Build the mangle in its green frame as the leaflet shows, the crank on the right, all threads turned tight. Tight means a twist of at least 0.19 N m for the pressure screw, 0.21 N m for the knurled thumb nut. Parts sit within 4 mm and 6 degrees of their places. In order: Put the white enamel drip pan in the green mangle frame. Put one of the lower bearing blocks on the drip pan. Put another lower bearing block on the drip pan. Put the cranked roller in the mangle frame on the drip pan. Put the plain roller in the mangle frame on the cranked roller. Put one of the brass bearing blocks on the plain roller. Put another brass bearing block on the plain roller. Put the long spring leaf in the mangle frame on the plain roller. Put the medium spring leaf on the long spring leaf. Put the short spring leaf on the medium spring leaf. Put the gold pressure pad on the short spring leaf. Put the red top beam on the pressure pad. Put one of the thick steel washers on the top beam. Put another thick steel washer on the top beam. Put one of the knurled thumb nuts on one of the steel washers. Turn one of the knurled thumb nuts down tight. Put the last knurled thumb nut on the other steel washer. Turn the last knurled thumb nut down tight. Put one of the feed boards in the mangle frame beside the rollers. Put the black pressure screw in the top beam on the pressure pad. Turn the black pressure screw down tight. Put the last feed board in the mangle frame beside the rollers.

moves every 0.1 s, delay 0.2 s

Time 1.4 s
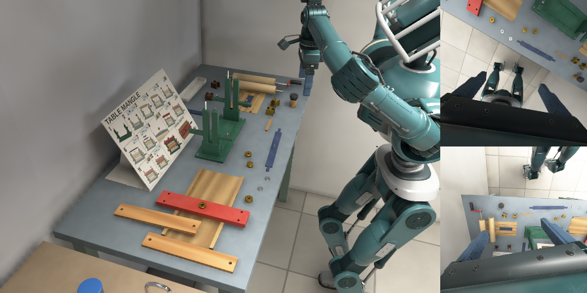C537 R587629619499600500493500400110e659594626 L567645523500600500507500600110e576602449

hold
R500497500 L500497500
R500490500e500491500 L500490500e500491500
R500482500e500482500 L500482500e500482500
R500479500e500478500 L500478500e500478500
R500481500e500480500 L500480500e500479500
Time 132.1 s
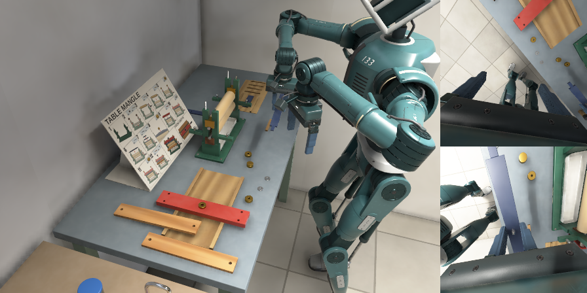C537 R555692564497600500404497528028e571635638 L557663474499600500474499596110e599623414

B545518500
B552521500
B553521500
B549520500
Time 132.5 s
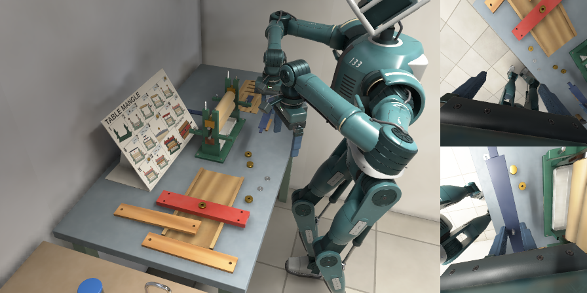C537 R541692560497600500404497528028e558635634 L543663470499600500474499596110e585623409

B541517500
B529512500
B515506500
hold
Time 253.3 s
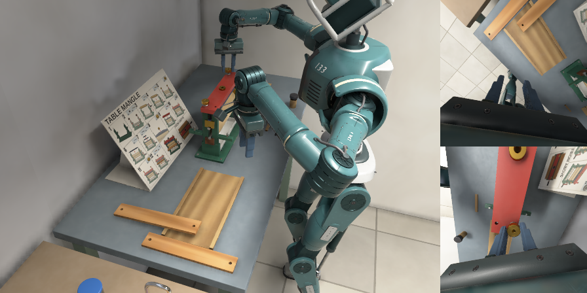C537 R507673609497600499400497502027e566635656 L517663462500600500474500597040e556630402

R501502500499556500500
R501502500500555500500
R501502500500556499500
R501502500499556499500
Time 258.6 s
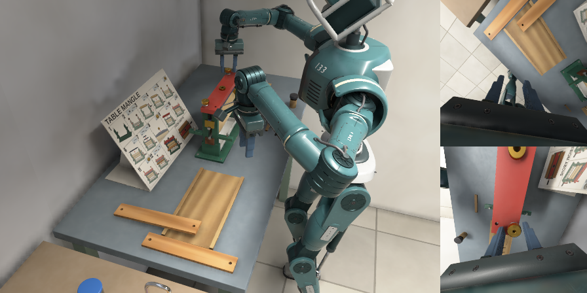C537 R507674609496600500402496483037e566636656 L517663462500600500474500597040e556630402

R499500500500445500500
R500500500500445500500e501498500
R500500500500445499500
R500500500501445500500
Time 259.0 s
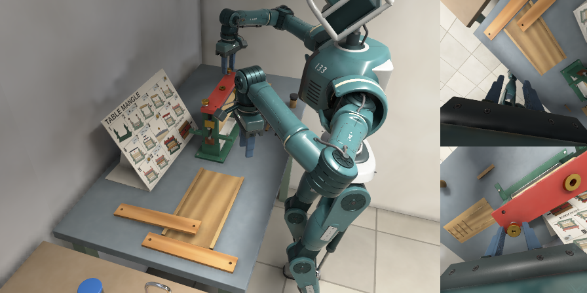C537 R507674609496600499446498416037e566636656 L517663462500600500474500597040e556630402

R500500500501445500500
R500500500501447500500
R500500500500463499500
hold
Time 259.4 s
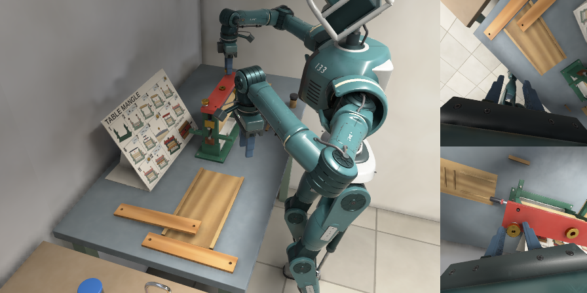C537 R507674609497600500525500403037e566636656 L517663462500600500474500597040e556630402

R500500500500498500500
hold
R500500500500500500479
hold
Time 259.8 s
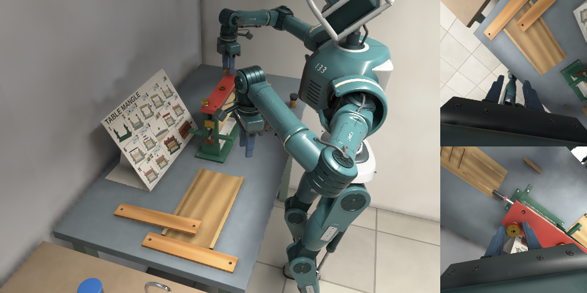C537 R507674609497600499546501411037e566637656 L517663462500600500474500597040e556630402

hold
hold
R500500500500501500500
R500500500500518500500
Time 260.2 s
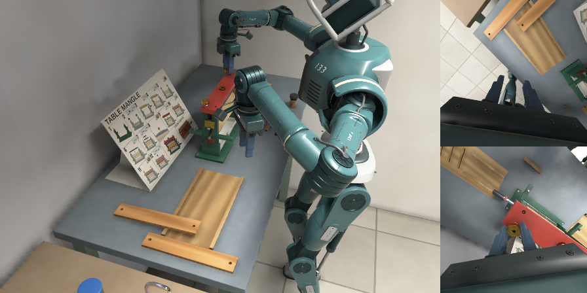C537 R507674610497600499546501411027e566637656 L517663462500600500474500597040e556630402

R501500500500540500500e500496499
R501500500500551500500
R501500500500553500500
R500500500500555500500
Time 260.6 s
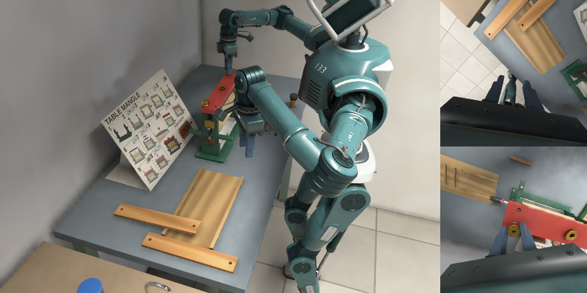C537 R507674609497600500510500400027e566636656 L517663462500600500474500597040e556630402

R500500500500555500500
R501500500500554500500
R501500500500554500500e501496500
R501500500500554500500
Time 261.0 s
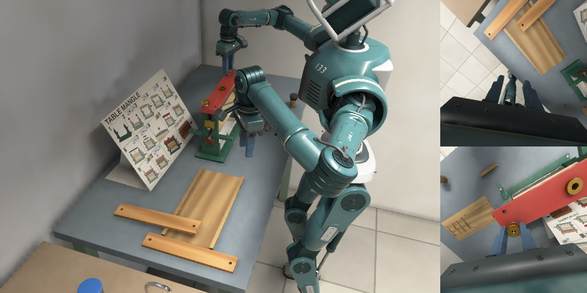C537 R507674609497600500434498425027e566636656 L517663462500600500474500597040e556630402

R501500500500554500500
R501500500500554500500
R501500500500555500500
R501500500500554500500
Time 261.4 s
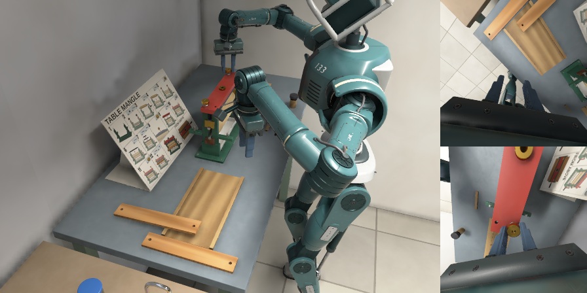C537 R507674609498600500400498496027e566635656 L517663462500600500474500597040e556630402

R501500500500553500500
R501500500500553500500e501496500
R501500500500554500500
R501500500500555500500
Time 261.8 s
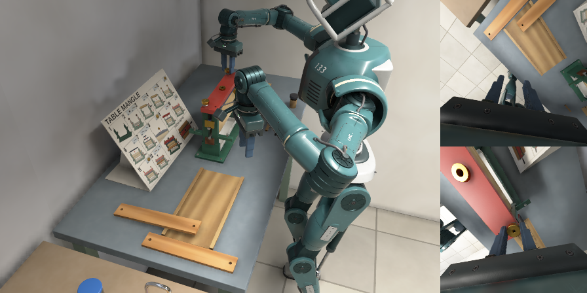C537 R507674609498600500428499569027e566636656 L517663462500600500474500597040e556630402

R501500500500554500500
R501500500500554500500
R501500500500554500500
R501500500500554500500e502498501
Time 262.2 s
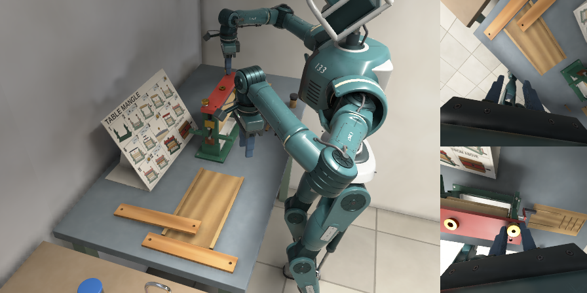C537 R507674609498600499501501600027e566635656 L517663462500600500474500597040e556630402

R501499499500554500500
R501499499500555500500
R501499499499555500500
R501499499499554500500e501497500
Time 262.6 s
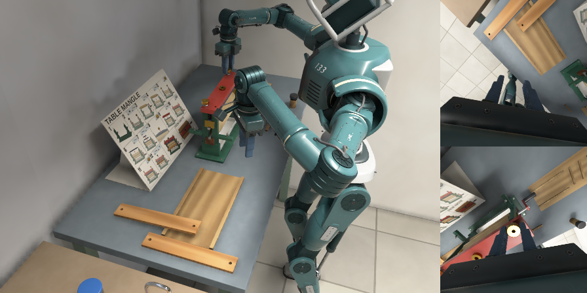C537 R507674610497600500573502568027e566634656 L517663462500600500474500597040e556630402

R501499499500554500500
R501499499500554500500
R501499499499552500500
R501499499499535500500
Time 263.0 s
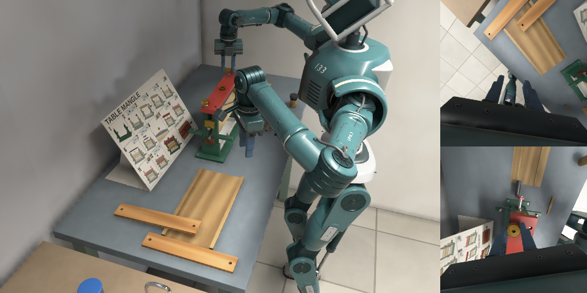C537 R507674610497600500600503493027e566634656 L517663462500600500474500597040e556630402

R501499499500515500500
R501499499500503500500
hold
R501499499500499500511
